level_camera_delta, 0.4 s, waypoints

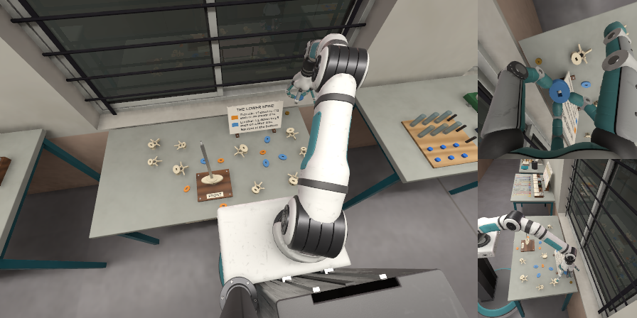R 301 736 751, 0 100 1, -87 0 -49, 37, tips 0 -26 132, 100 -33 139, 16 22 132, -15 22 133, -100 -32 140. Base. Camera 941, 0 88 48, 100 0 0

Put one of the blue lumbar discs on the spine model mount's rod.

R432455441499499500485t500502499i497501502m498497499r501498499l501501500 B500500500
